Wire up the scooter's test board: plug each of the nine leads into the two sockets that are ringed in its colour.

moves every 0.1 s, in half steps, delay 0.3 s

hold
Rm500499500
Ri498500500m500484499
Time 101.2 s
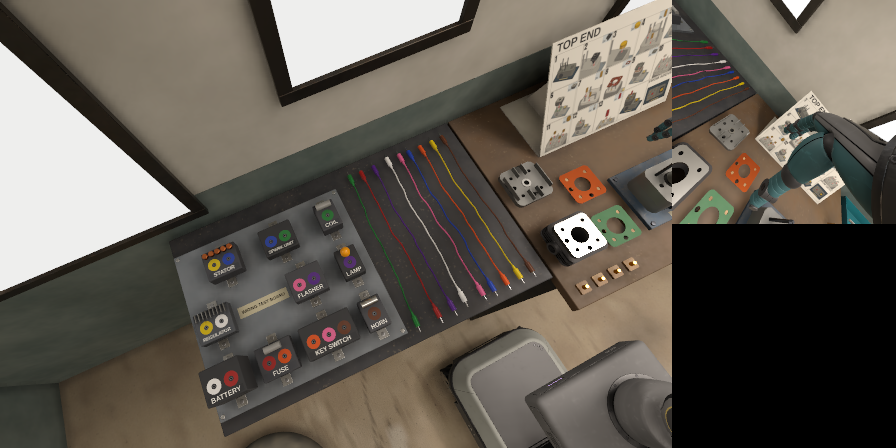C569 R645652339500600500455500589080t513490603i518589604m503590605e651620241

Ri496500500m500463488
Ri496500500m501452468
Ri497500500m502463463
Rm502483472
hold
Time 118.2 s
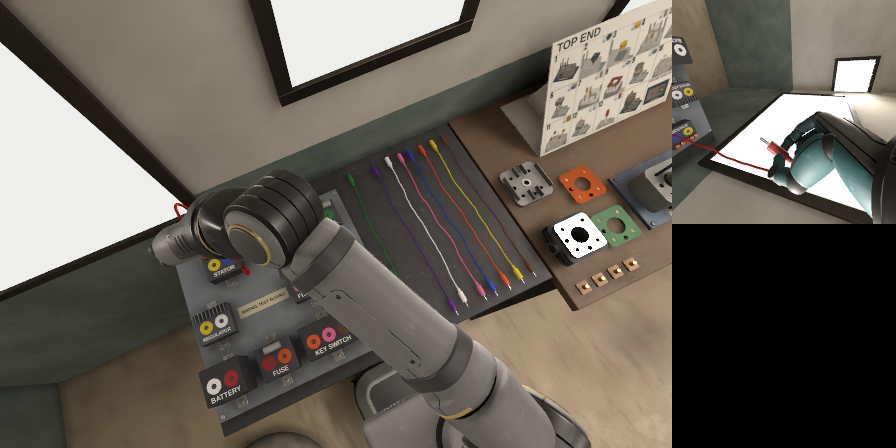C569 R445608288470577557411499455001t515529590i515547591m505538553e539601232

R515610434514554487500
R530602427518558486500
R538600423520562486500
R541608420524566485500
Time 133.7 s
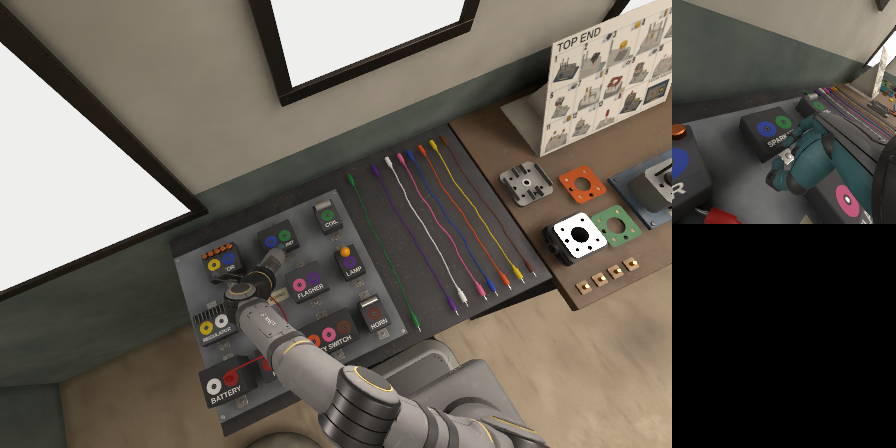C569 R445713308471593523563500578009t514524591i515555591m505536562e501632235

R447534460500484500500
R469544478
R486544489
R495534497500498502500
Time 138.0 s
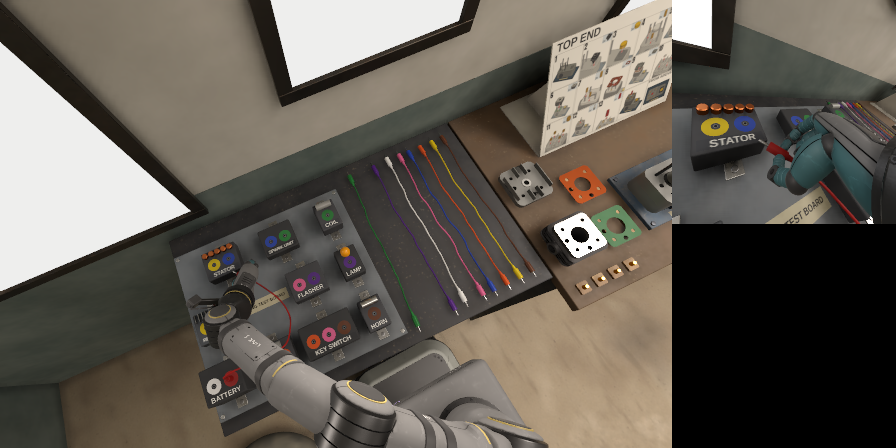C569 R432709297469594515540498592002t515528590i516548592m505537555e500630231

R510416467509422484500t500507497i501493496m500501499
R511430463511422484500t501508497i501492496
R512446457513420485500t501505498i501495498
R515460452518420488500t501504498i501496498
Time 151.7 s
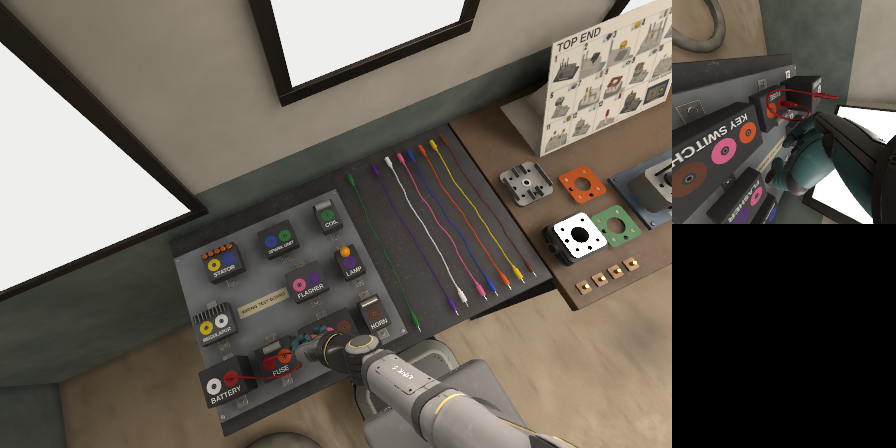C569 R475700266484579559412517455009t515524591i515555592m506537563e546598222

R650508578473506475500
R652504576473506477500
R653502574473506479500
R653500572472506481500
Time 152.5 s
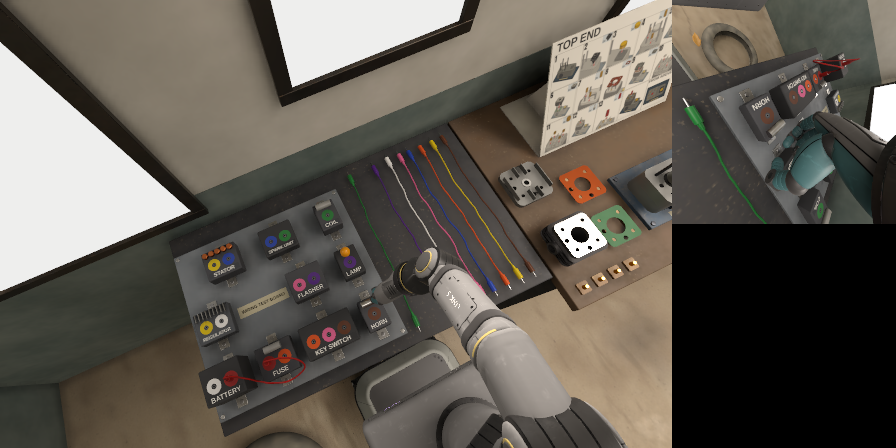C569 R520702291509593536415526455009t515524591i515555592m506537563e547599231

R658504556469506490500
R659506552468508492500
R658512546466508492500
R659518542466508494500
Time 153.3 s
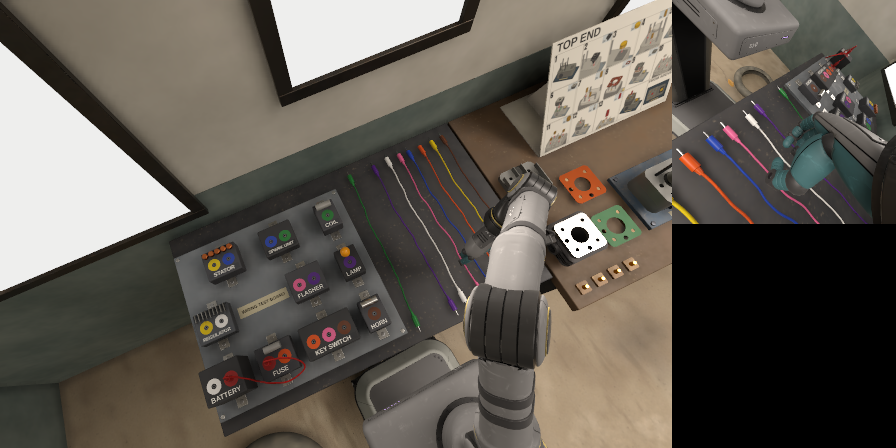C569 R571704308521598501414519452009t515524591i515555592m506537563e546618263

R599546495467512507500
R569536490475510507500
R539524492485506505500
R520512496
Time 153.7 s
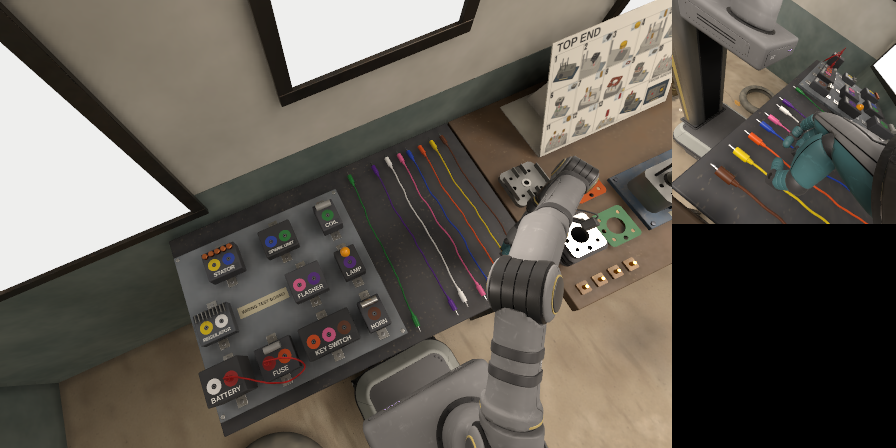C569 R595710311519596478411508455009t515524591i515555592m506537563e564639276

hold
hold
hold
hold
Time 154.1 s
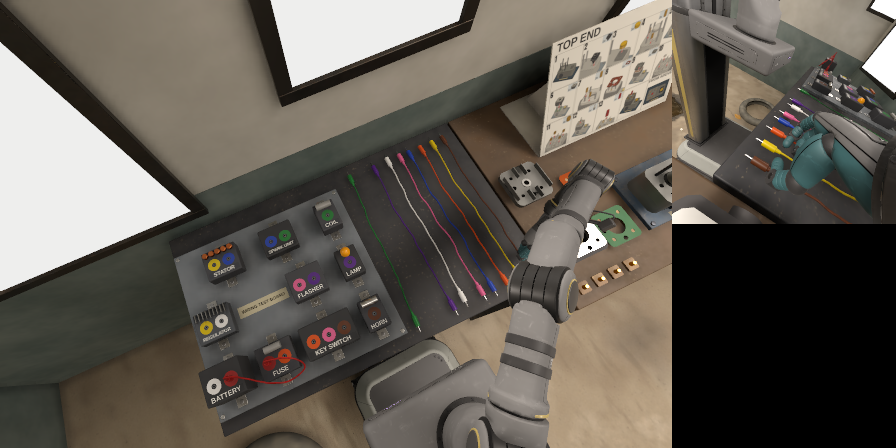C569 R604715309515593466409500459009t515524591i515555592m506537563e575652277

hold
hold
hold
R498500498
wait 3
R502510498
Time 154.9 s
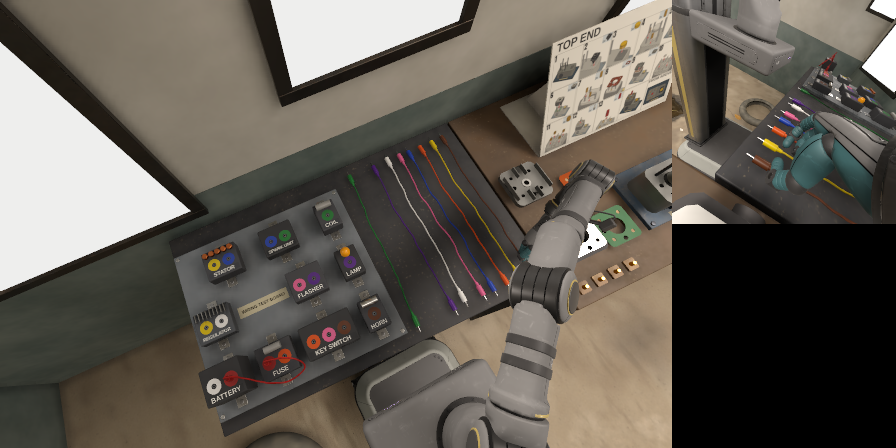C569 R604715309515593466409500459009t515524591i515555592m506537563e576653277

R507524493
R512540489
R514552489500502498500
R511552492
R505544495
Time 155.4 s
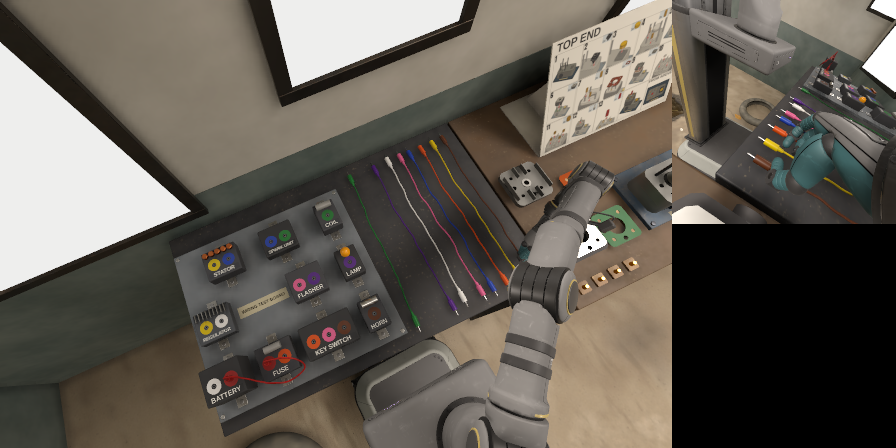C569 R604716308515593466409500459009t515524591i515555592m506537563e575653277

R502530498
R500520500
R500510500
hold
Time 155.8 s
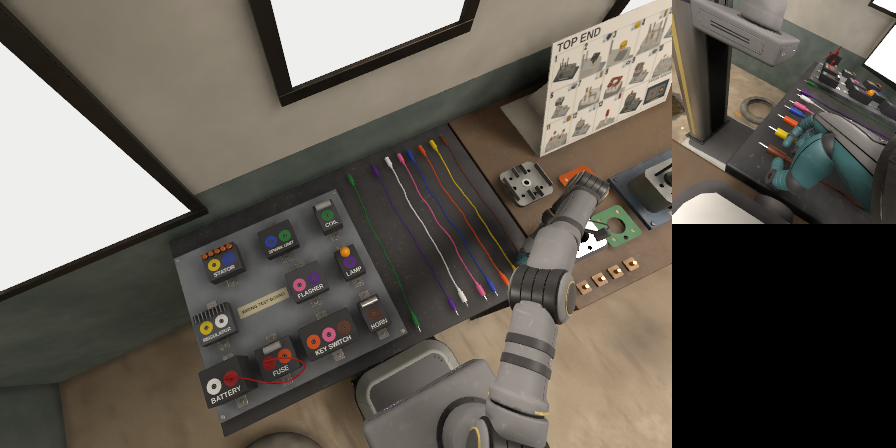C569 R606724307515593466409500459009t515524591i515555592m506537563e577658277

hold
hold
hold
Rt499500500
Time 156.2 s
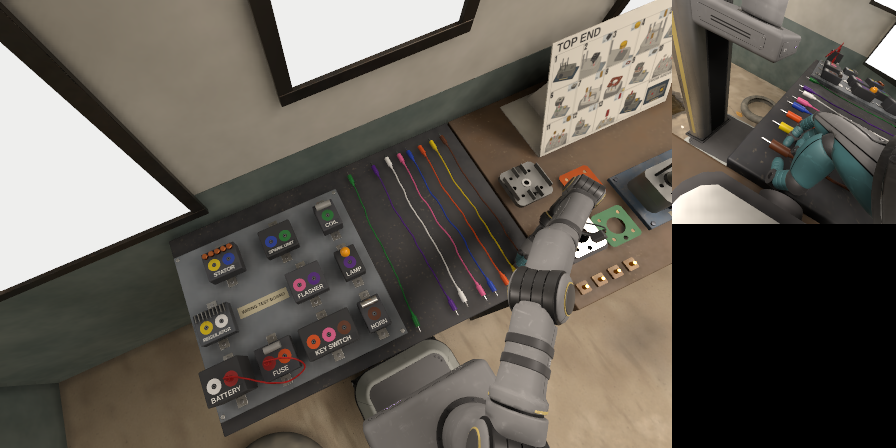C569 R606726307515593466409500460009t515524591i515555591m506537563e577659277

Rt499504500i500495500
Rt500504500
hold
Ri501495500
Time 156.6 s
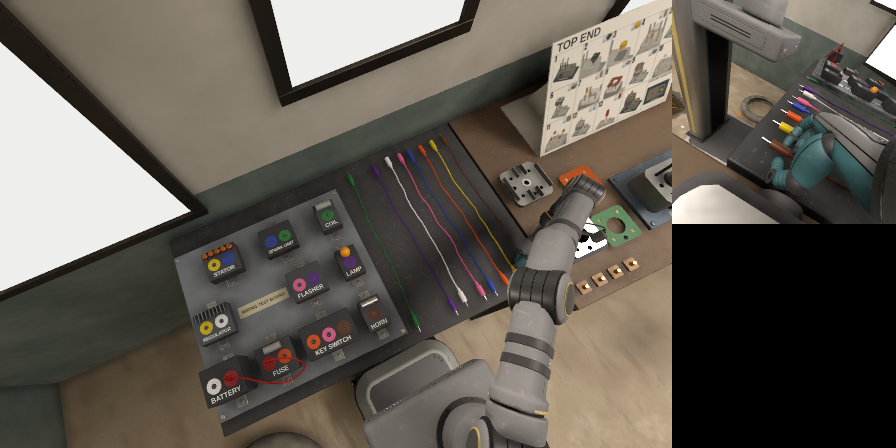C569 R606727307516593466409500459009t515524590i515555591m506537563e577659277

Rt500502500i501495500
Rt500498500i500499500
Rt500501499i500498499m500500499
Rt500504497i501496497m500500497
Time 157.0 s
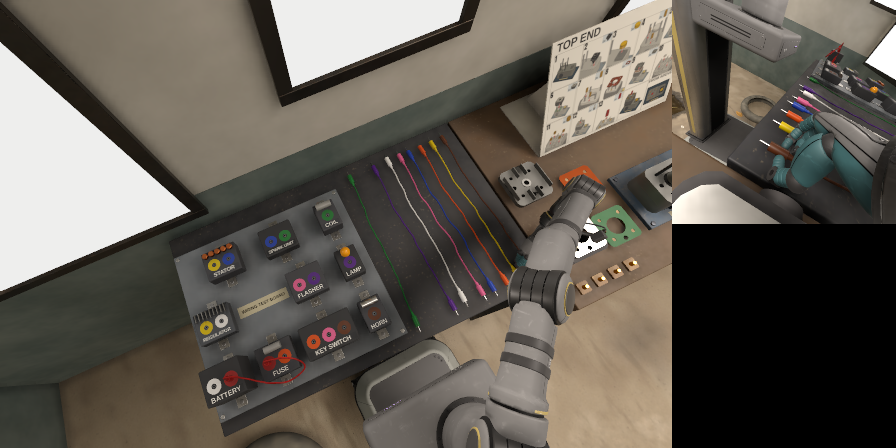C569 R606727307516593466409500460004t515527590i515550592m506537563e577659277

Rt500507496i501493496
Rt500505497i501495497m500500497
R500496500t500504499i500496499m500500497
R500490500t500502500i500497499
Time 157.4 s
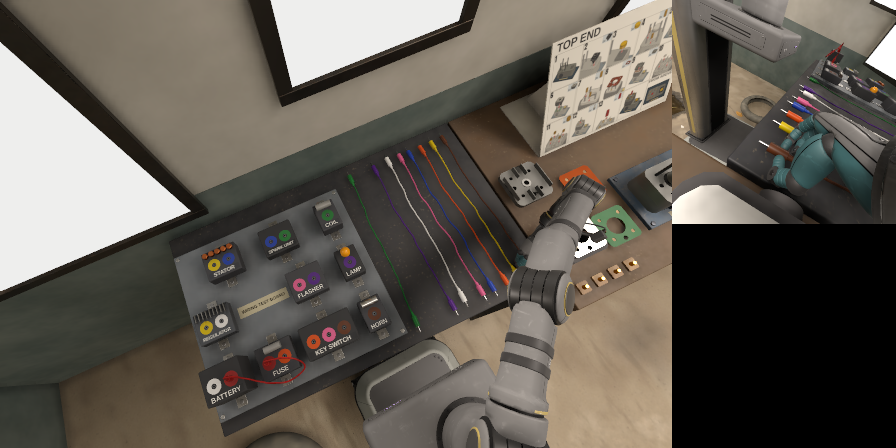C569 R606727307515593466409500459003t515527590i515548591m506537562e577659277

R500476500m500500497
R498458500502502502500
R498430498511504502500t501504499i501496499m500500497
R495398497519508504500
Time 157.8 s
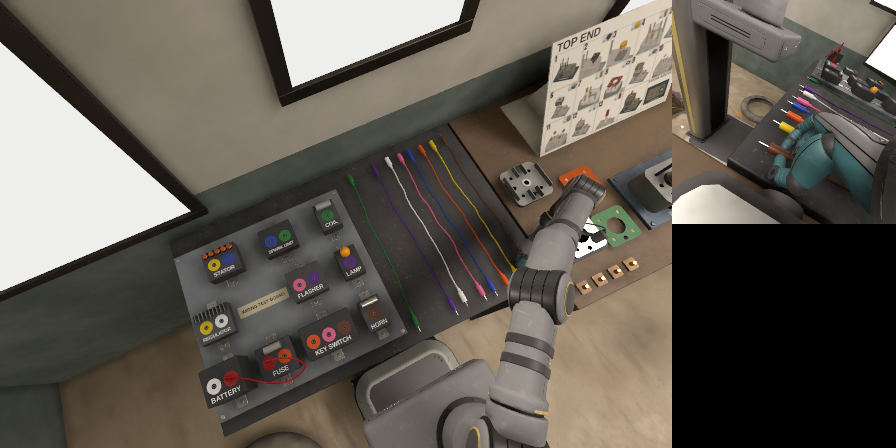C569 R607726307515593466409500460002t515528590i515548591m506537558e577659277

R495364495530512506500
R495336493538518507500e473352454
R492320491545520509500
R492312489549522509500
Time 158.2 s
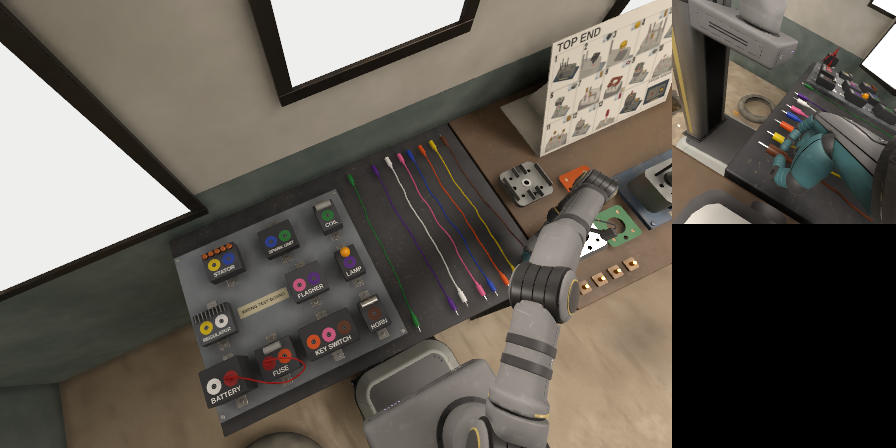C569 R606717307514594470408501461002t515528590i516548592m506537555e575650277

R492310489549522511500t500505498i500495497
R492308489549522511500t501506498i501494497m500501499
R492316491547520511500t501507497i501494496
R492332491545520509500i502493496
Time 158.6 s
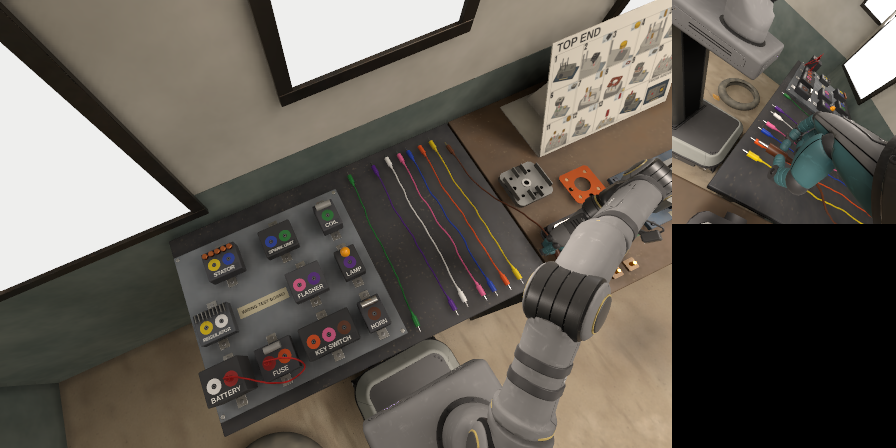C569 R605690307508599492404505472002t515528590i516548592m506537554e570626268

R495364493536516507500t500508496i501492495m500500499
R495400495525512505500
R496438499515506503500t500509496i501491495
R498470500509504502500t500506498i501494497
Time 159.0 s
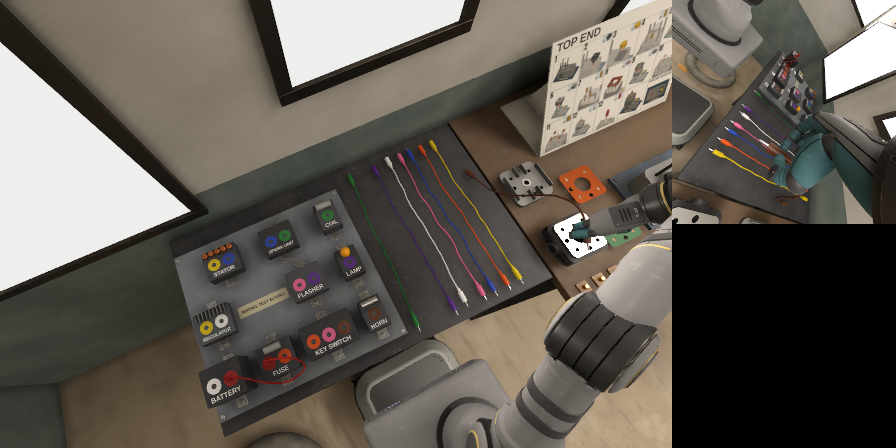C569 R604660306503598518401506485002t515528590i516547592m506538553e568611255

Rt501504498i501496498
Rm500500501
hold
hold
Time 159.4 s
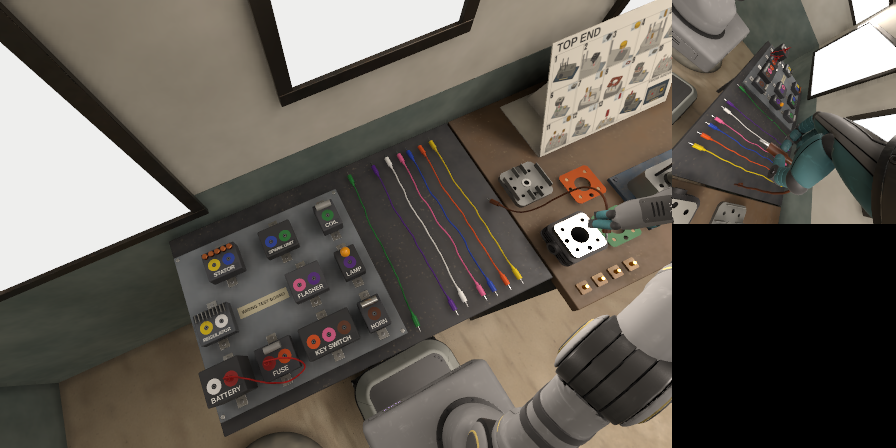C569 R603647306502596529401505491002t515528590i515547592m506538553e567607249

hold
hold
R491498516504504499500
R480498534510510498500
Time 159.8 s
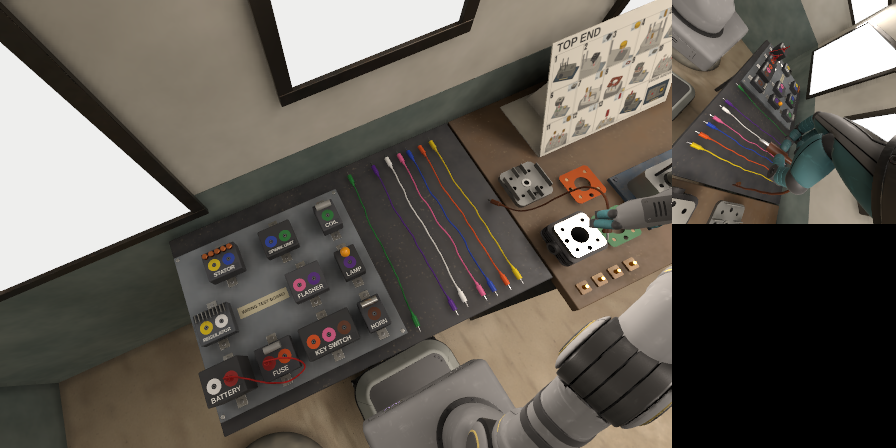C569 R603647306502595530400505491002t516528590i516547592m506538554e568607248

R462496567520522498500
R445492594530534496500
R433484613538544497500
R428470620542548496500t500505498i501495497
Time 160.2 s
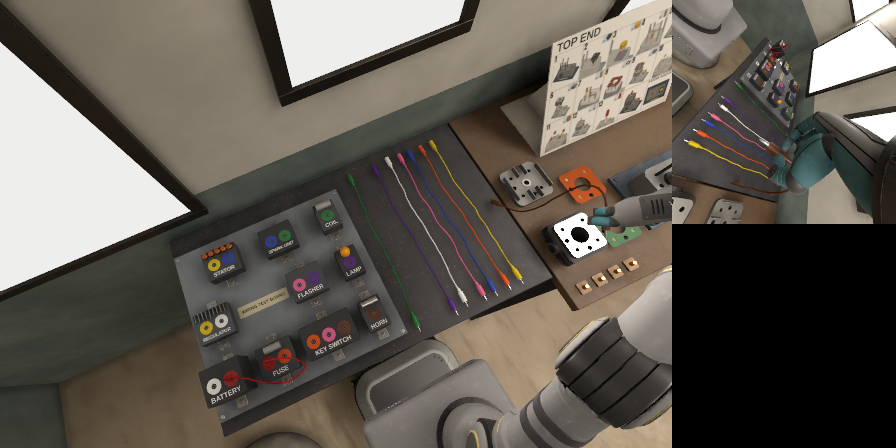C569 R602647308503595532400505493002t516528590i516547592m506538554e567606248

R432450611542546498500t500506498i501494497
R439428596541536500500t500507497i501493496m500500499
R444402568535518503500t500508497i501492496
R449382539529498504500t500509496i501491495
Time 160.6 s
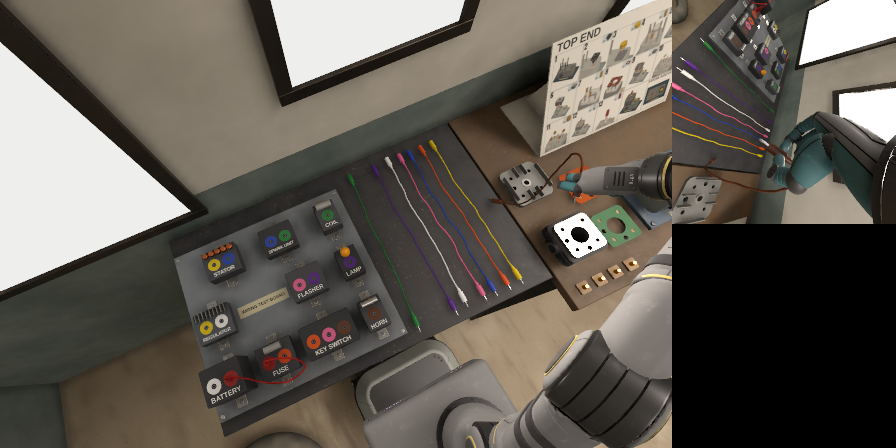C569 R593644324513588547401507515002t516528590i516547592m506538554e561603244

R447362509522476506500t500508497i501492496
R444350485516460507500t500505498i501495497
R435346468512450508500
R422350458512446508500
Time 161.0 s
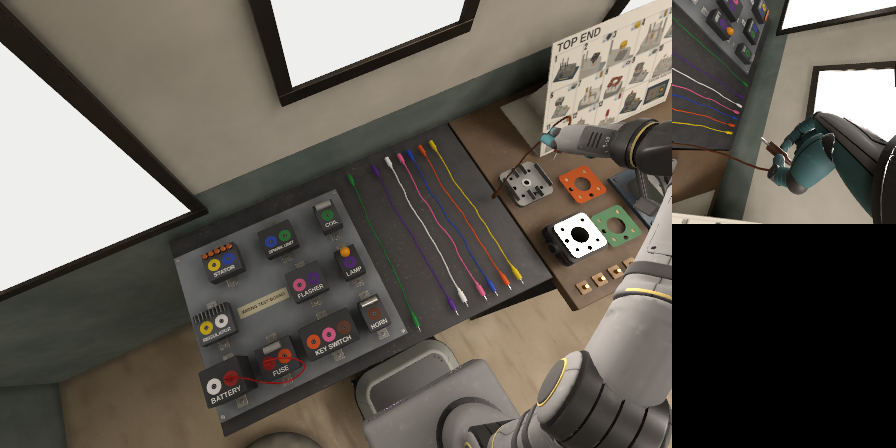C569 R584630337519577561404501529002t515528591i515547592m506538553e558601239

R404364448510442508500t500507497i501493496
R386384441510438510500
R364416431510436510500t501508496i502492495
R346446424512432510500t501509495i502491494
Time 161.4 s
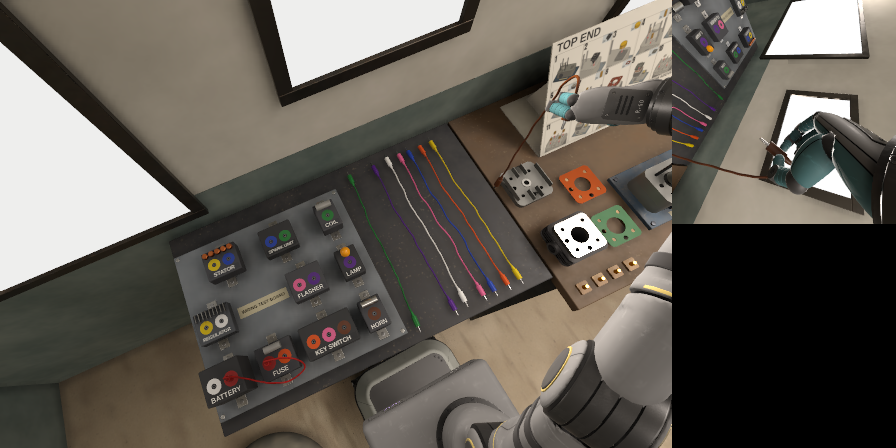C569 R574606334501572569400496506002t515528591i515547592m506538553e560603243

R330472415513432512500i502491495
R319488409513432512500
R317498410511432512500
R319502409510434510500
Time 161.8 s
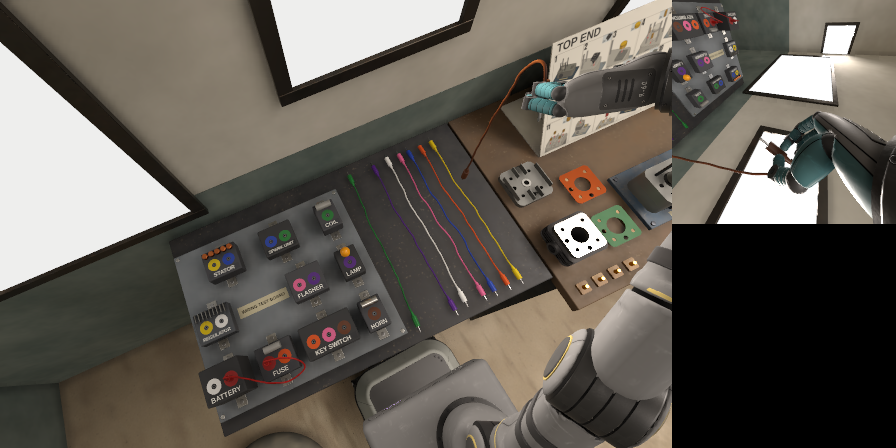C569 R552590324474567569404492472002t515528591i516547592m506538553e561603244

R317502408510434510500
R314502406512432510500
R312502403512432510500
R314504404512432510500
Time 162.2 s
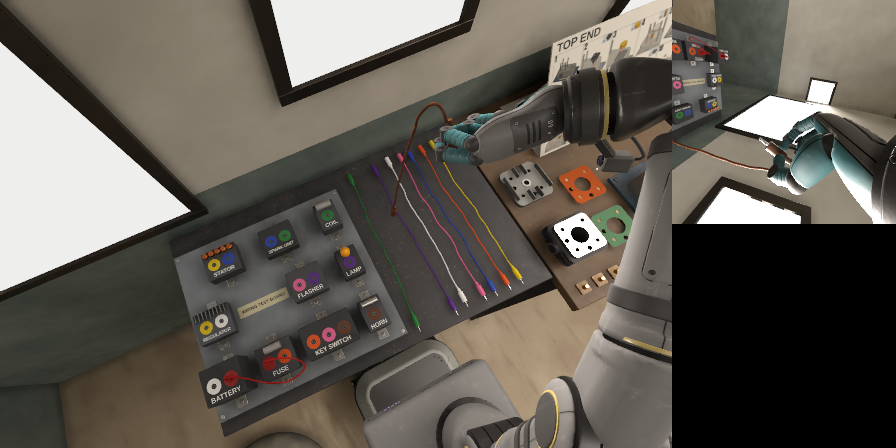C569 R522588309446560558422489438001t515528591i517547592m506538553e555599233

R323514411510432510500
R335528417510434510500
R351558428510436510500
R367588437510438510500
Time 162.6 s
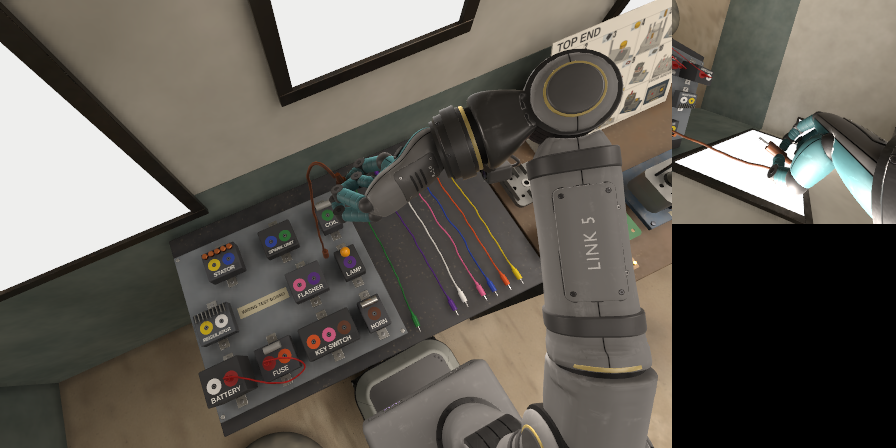C569 R492588293425554538450491414001t515528591i517547592m506538553e551598231

R388614449510442510500
R405632462508446511500
R423644472508448509500
R439648481508452509500
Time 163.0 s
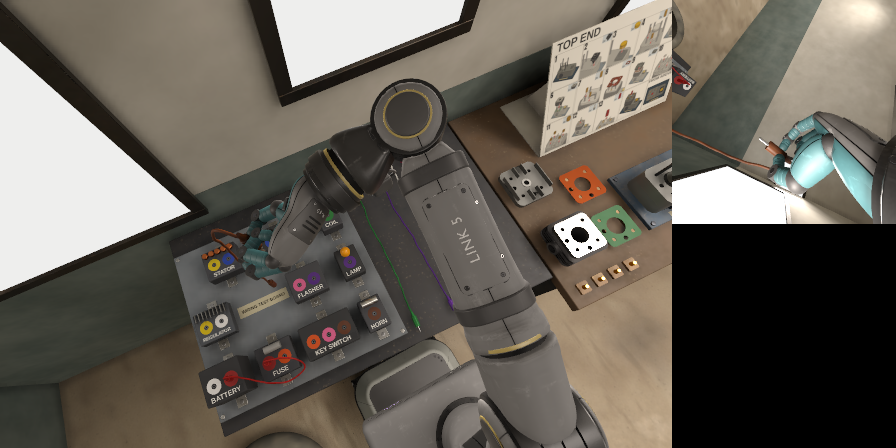C569 R466596279413548511485495401001t515528591i517547592m506538553e542601236

R467640498505462507500t501506498i500493496
R494628513505476505500t501507497i500492495
R529612533500492502500t501504498i500495497
R554602548500506500500
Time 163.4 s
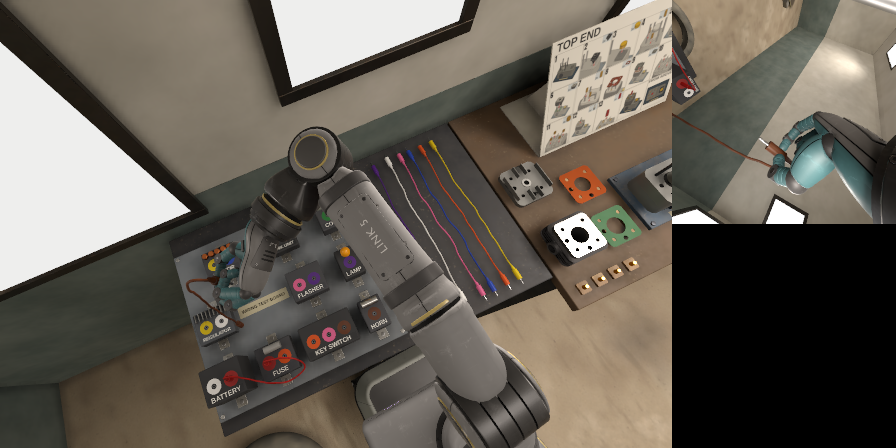C569 R452618273411543487515500401001t515528591i517547592m506538553e533607242

R573598559498514498500t500505498
R580600562497518496500t500506497i501494497
R587608558495520497500t500507497i501493496
R594616551495520497500t500508497
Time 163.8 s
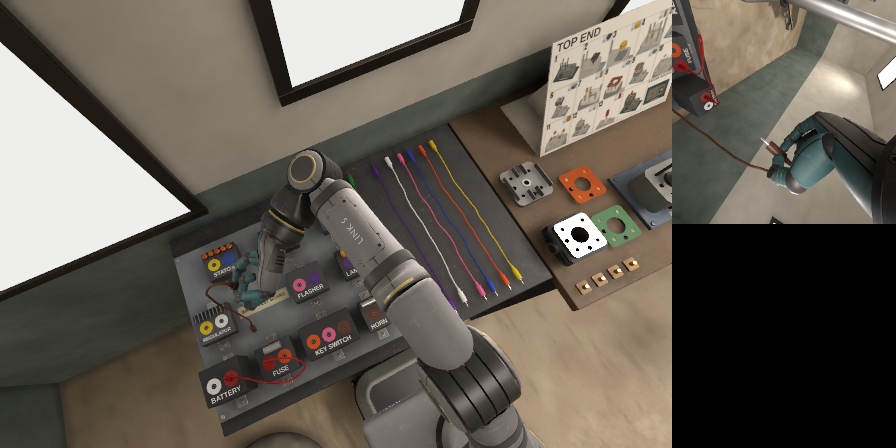C569 R453638276412542479523501403002t516528591i515547592m506538553e530610247

R599622527495520497500t501509496i502492495
R602626500495522497500
R593628465497522496500
R580628439497522496500i501491495
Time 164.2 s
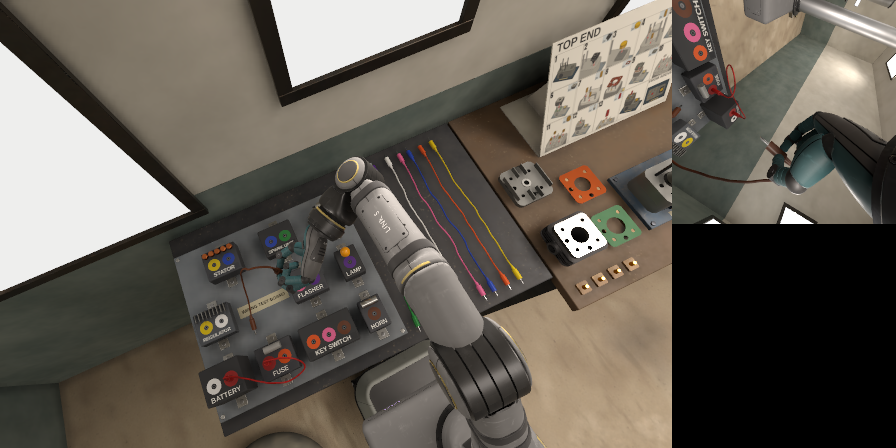C569 R466655286410542488513499401002t516528591i515547592m506538553e534610249

R564622424497520496500
R552612420495518495500
R540598425495516495500
R532584435495516497500
